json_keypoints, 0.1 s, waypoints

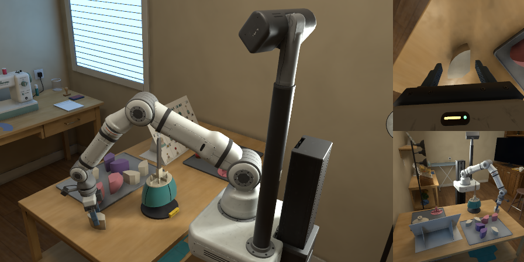R 599 193 56, -12 -11 -99, 70 -72 0, 73. Base. Camera -305 964 977, 46 -78 -42, -86 -52 4
{"arm": {"points": [613.1, 206.3, 174.5, 566.8, 225.8, 56.0, 631.5, 159.3, 56.2]}, "base": [0.0, 0.0, 0.000]}

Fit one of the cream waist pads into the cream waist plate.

{"arm": {"points": [613.3, 206.0, 174.3, 569.3, 223.2, 55.9, 629.2, 161.9, 55.8]}, "base": [0.1, 0.0, 0.000]}
